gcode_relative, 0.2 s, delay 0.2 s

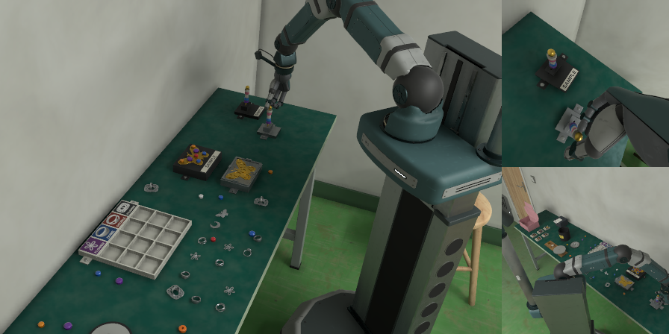R 103 -584 89, 51 32 -80, -68 -42 -60, 20, tips 14 3 125, 19 37 109, 5 39 107. Base. Camera 965 846 1083, -39 -70 -60, -89 45 6

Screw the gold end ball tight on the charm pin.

G91 G1 X7.5 Y-0.9 Z0.1 A0.2 B0.2 C25.2 S19.8
